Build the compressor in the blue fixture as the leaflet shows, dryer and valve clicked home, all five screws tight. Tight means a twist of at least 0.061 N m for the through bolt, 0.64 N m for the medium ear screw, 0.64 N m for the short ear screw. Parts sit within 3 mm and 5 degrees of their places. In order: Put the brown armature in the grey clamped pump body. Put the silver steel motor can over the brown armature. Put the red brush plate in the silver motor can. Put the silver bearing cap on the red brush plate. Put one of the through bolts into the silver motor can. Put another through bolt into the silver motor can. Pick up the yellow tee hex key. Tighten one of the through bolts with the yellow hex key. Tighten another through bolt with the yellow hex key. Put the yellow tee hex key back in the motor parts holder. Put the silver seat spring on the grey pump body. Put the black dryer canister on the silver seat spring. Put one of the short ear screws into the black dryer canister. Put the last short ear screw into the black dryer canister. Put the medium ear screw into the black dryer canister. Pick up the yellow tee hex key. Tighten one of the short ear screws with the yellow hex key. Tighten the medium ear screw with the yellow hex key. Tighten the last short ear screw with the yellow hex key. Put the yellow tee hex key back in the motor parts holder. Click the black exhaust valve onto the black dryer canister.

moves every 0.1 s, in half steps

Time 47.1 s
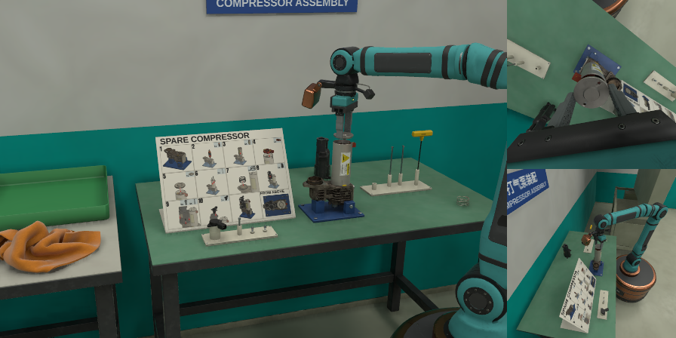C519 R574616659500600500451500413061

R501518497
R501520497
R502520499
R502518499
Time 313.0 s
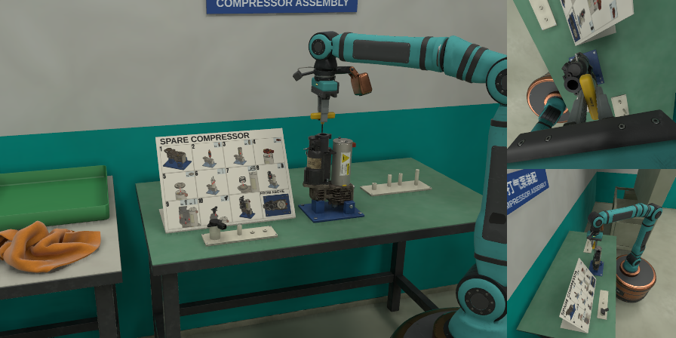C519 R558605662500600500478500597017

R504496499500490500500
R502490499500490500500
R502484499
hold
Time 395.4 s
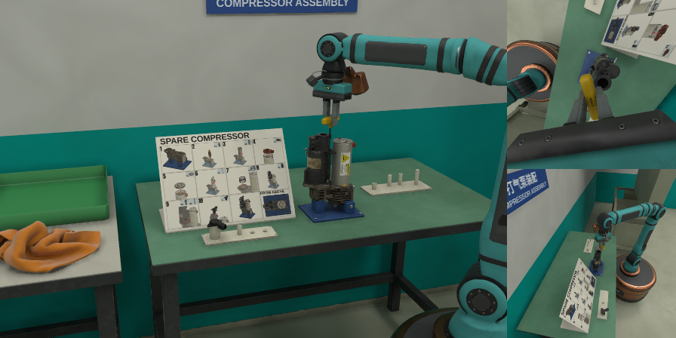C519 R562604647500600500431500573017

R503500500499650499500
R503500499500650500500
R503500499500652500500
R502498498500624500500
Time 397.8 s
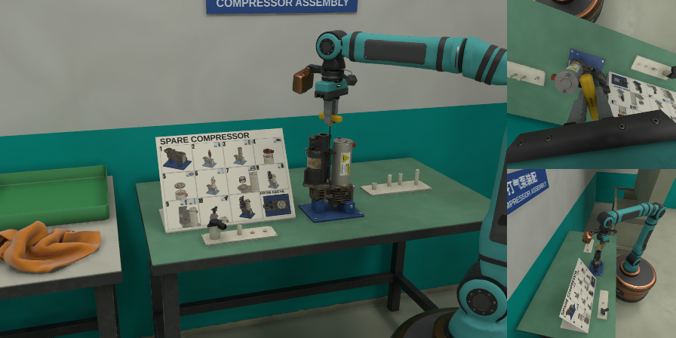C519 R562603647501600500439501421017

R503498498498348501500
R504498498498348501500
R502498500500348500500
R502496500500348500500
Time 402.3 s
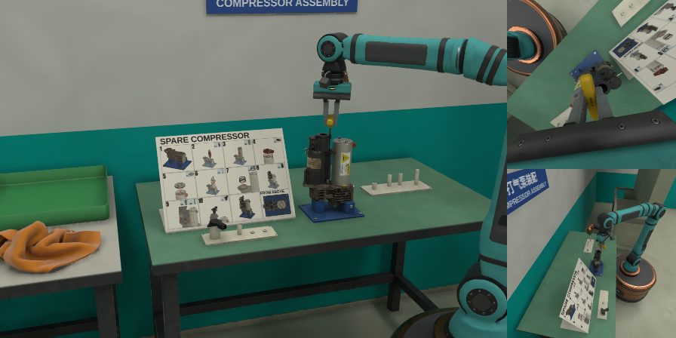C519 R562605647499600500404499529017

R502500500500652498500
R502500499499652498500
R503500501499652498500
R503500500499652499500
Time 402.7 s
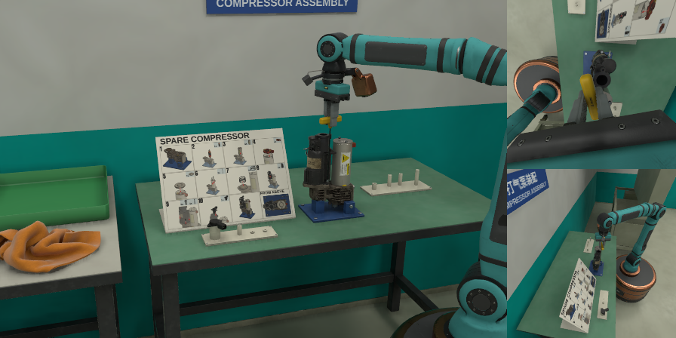C519 R562605647500600500455500589017

R503500499498652499500
R503500499500652500500
R502498498500624500500
R502498500500580500500
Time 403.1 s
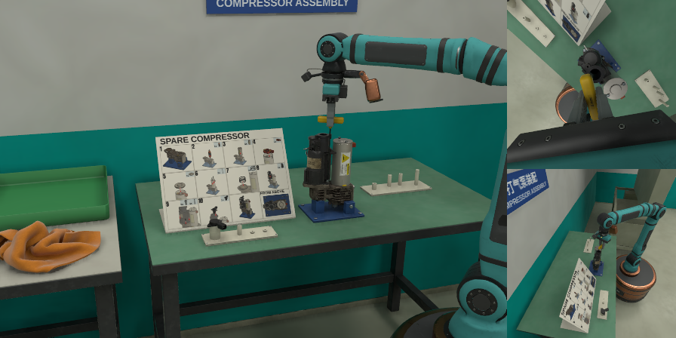C519 R562605647500600500529500596017

R502494500
R502488499
R504486499500476500500
R504486498500430500500
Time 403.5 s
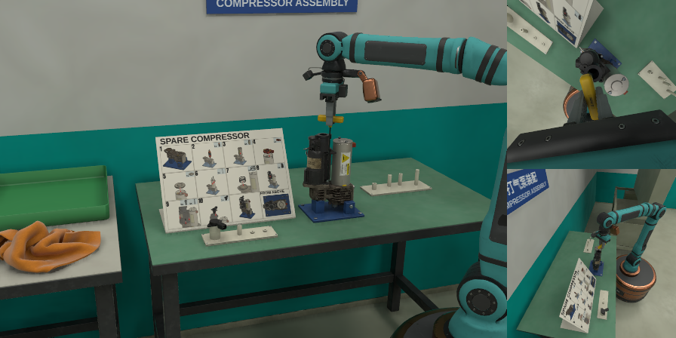C519 R562604647500600500533500594017

R502490499500388500500
R500496500500362500500
R500496498500354500500
R502496498502350500500
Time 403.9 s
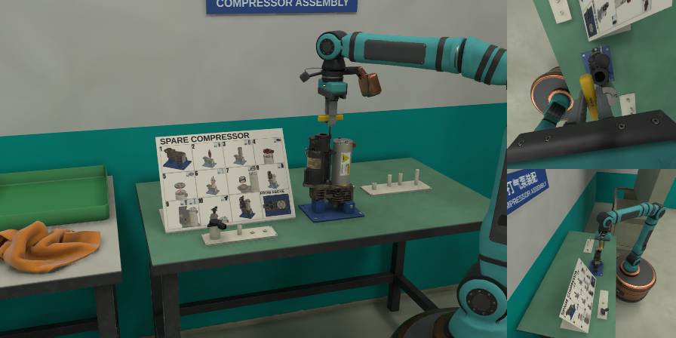C519 R562603647500600499464501593017

R503496497502350501500
R504496497502348501500
R502498497502348501500
R502498499500348500500
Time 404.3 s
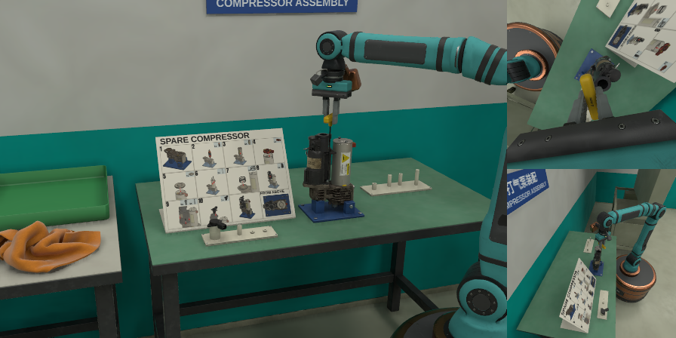C519 R562603647500600500408500539017

R502498499500348500500
R502498499500348500500
R502498498500348502500
R502496496500350502500
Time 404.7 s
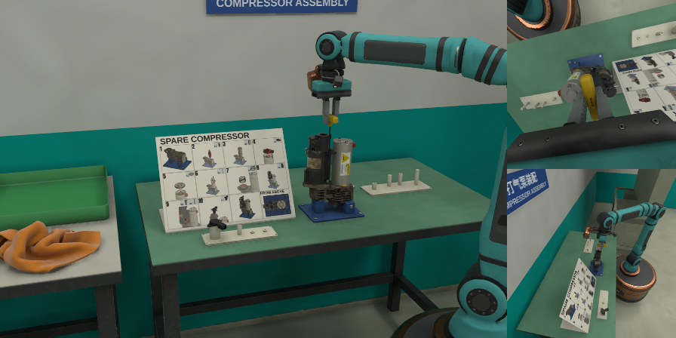C519 R562603647501600500408501460017

R503496497499350502500
R503496499500350500500
R503498500500348500500
R503498500500348500500
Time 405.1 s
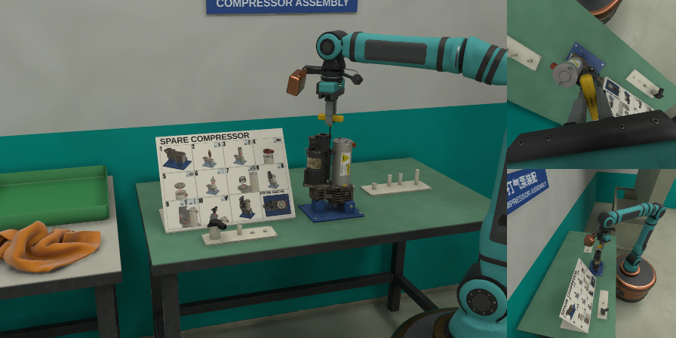C519 R562603647500600501465501406017

R504498498498348501500
R504498499498348500500
R504498500498348500500
R502498500500348500500
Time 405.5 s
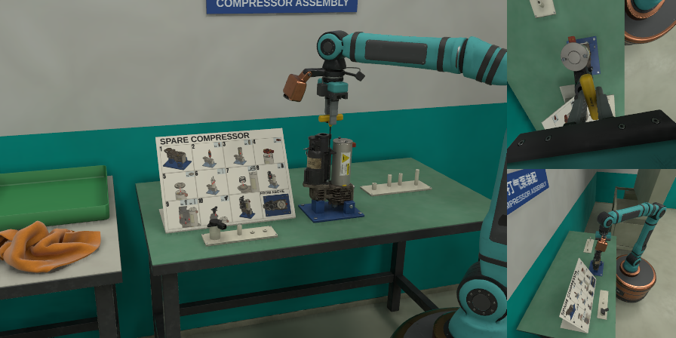C519 R562603647500600500535500406017

R503496499500348500500
R503496499500348500500
R503498500500348500500
R502500499500350500500
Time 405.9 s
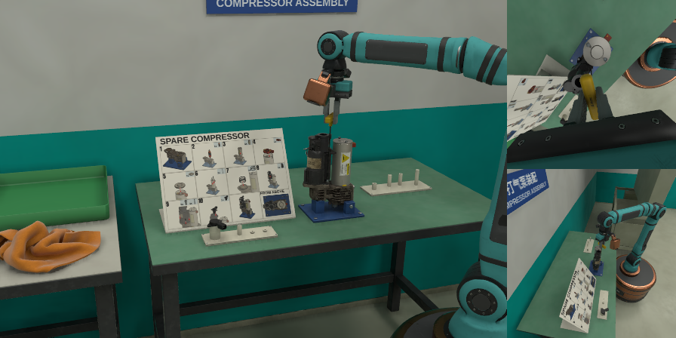C519 R562603647499600500596501471017

R502500499499362498500
R502500500500402498500
R502498500
hold
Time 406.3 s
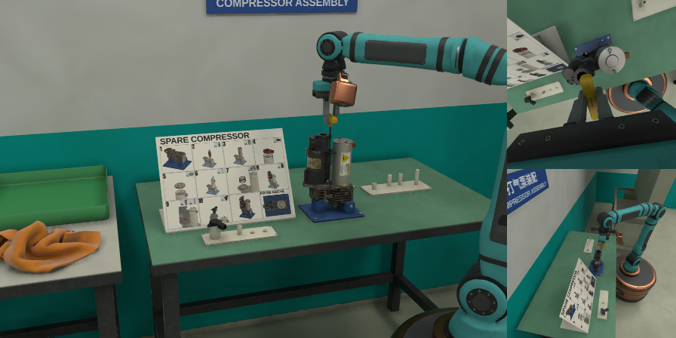C519 R562603647500600500598500521017

hold
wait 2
R502498499
R502500499
R500504498
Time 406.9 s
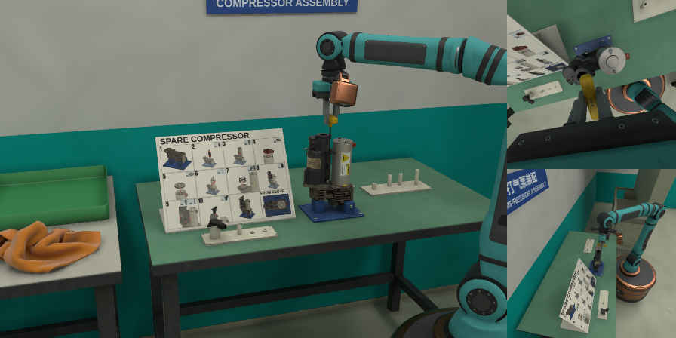C519 R562604647500600500597500523017

R500508498
R502508499
R502504499
hold
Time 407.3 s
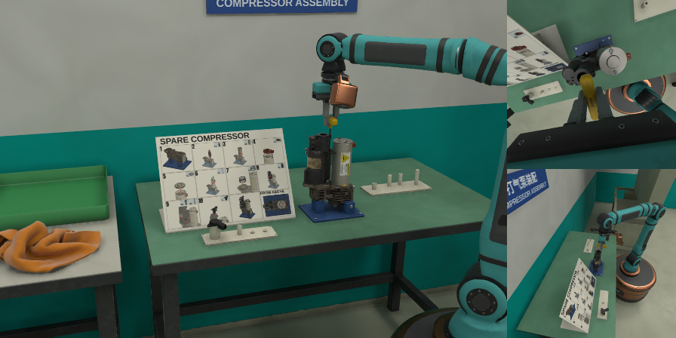C519 R562605647500600500597500523017

hold
R502500499500544500500
R504500499500588500500
R504500499500628500500
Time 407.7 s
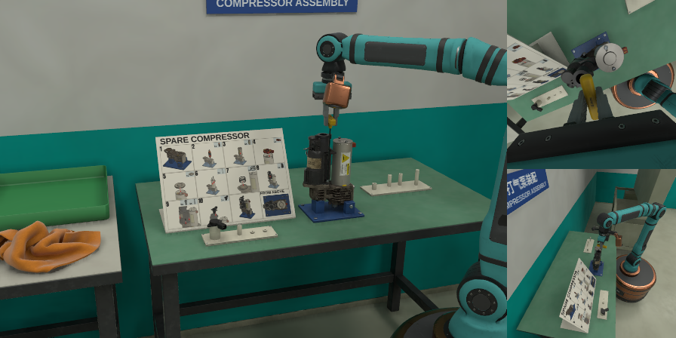C519 R562605647500600500600500498017

R504500498500644500500
R504500498500650500500
R503500497500652500500
R504500498500652500500
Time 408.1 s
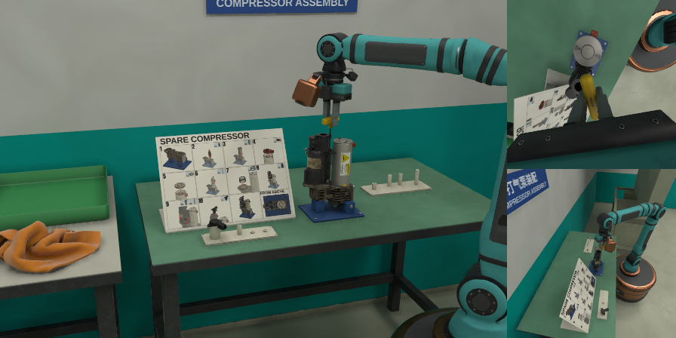C519 R562605647500600500569500428017

R502500499500652500500
R501500498500652500500
R501500498501652498500
R502500499501652498500
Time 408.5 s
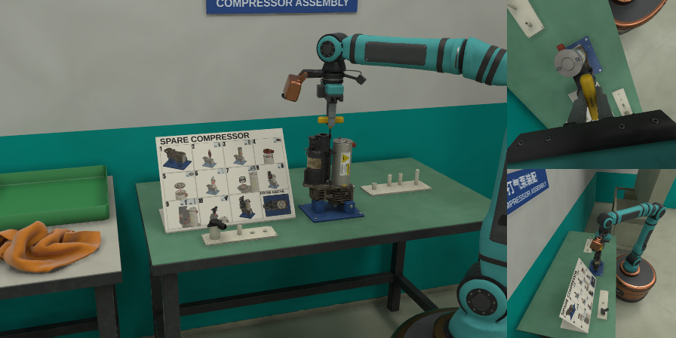C519 R562605647500600500496500400017

R502500498500652500500
R504500499500652500500
R502500499502652499500
R502500499501652497500
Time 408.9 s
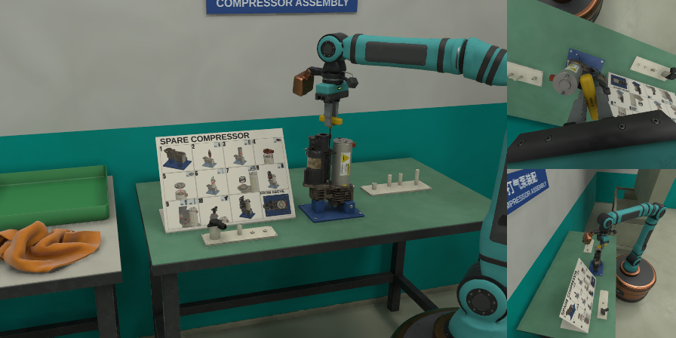C519 R562605647499600500425499434017

R501500499500652497500
R503500500501652498500
R503500499501652498500
R502500498500652498500
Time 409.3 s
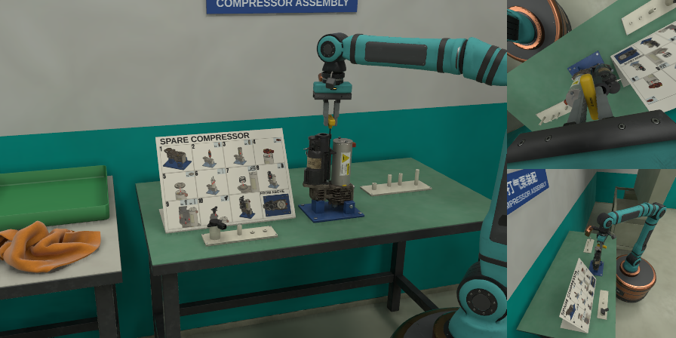C519 R562605647499600500400499508017

R502500500500652498500
R502500500500652498500
R502500499499644498500
R502500499499606498500
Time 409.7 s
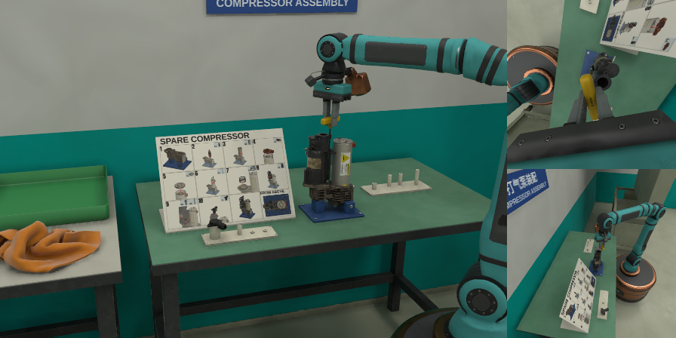C519 R562605647500600500436500577017

R503500500500564500500
hold
hold
hold
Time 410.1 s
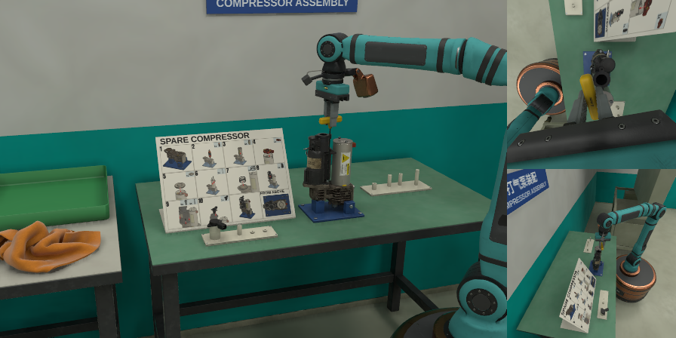C519 R562605647500600500451500587017

hold
R503500499500544500500
R503500499500580500500
R503500499500582500500
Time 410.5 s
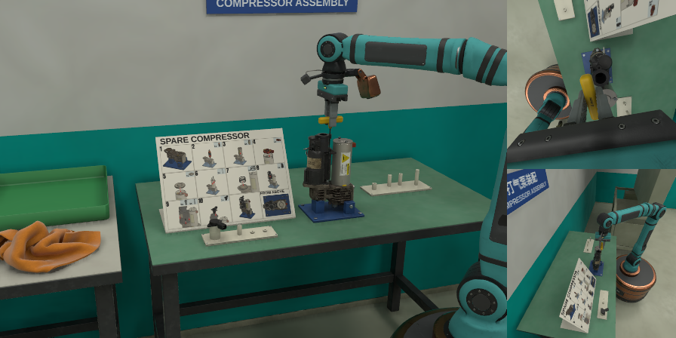C519 R562605647500600500473500596017

R503500499501554498500
hold
hold
hold
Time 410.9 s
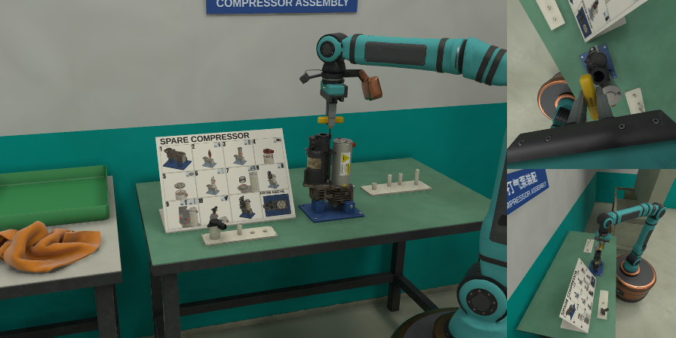C519 R562605647500600500489500599017

R502500498500502500500
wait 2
R502500498500544500500
R504500498500582500500
R504500498500584500500
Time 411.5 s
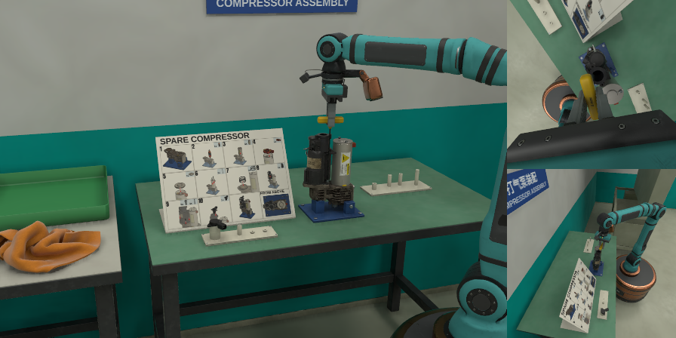C519 R562605647500600500504500600017

hold
hold
hold
hold
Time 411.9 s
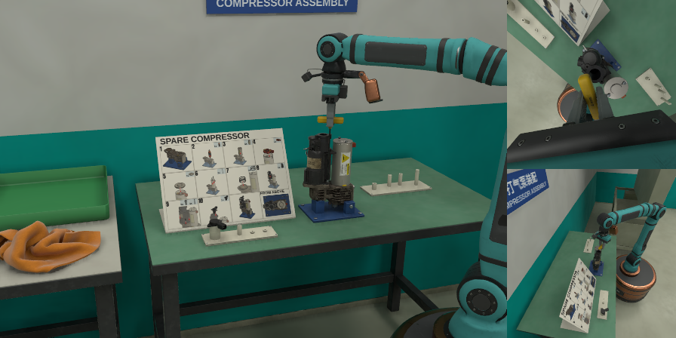C519 R562605647500600500526500597019

hold
R502498501500490500500
R502498501500476500500
R502498499500474500500
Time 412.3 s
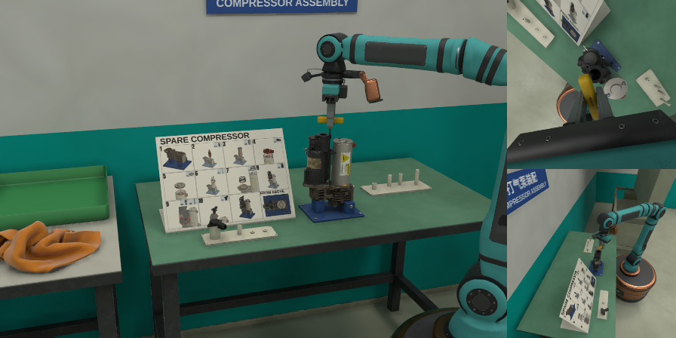C519 R562605647500600500524500597018

hold
hold
hold
hold
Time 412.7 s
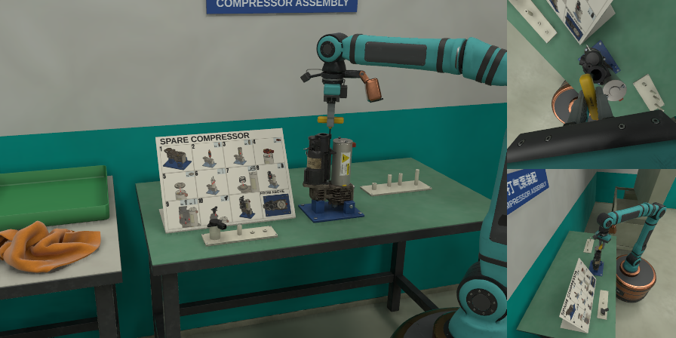C519 R562605647500600500515500599017

R502498500
hold
R502498500500494500500
R502496500500490500500
R502490500500490500500
R502484500
